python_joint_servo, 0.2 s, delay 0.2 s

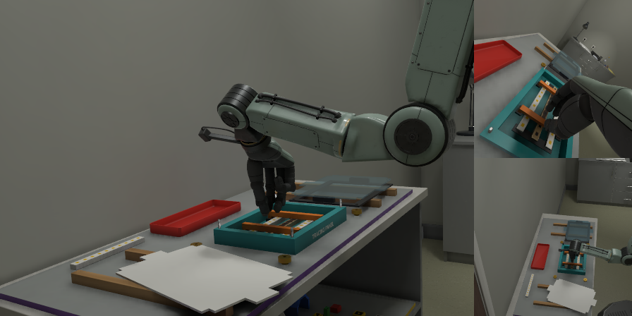R joints 18 8 97 -38 -104 82, 466 -256 88, 0 0 -100, -35 -94 0, 15, tips 20 39 148, 30 73 150, 8 73 150, -13 48 80. Torso joints 725. Base. Camera 271 879 370, 22 -96 -15, -97 -22 -6
arm.servo_j([0.318, 0.138, 1.700, -0.669, -1.810, 1.437])
arm.gripper.move(0.015)
arm.move_thumb(0.020, 0.039, 0.148)
arm.move_index(0.030, 0.073, 0.150)
arm.move_middle(0.008, 0.073, 0.150)
arm.move_ring(-0.013, 0.048, 0.080)
torso.move(0.725)
base.move(0.000, 0.000, 0.000)

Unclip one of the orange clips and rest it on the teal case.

arm.servo_j([0.315, 0.140, 1.699, -0.670, -1.811, 1.440])
arm.move_thumb(0.020, 0.038, 0.148)
torso.move(0.722)
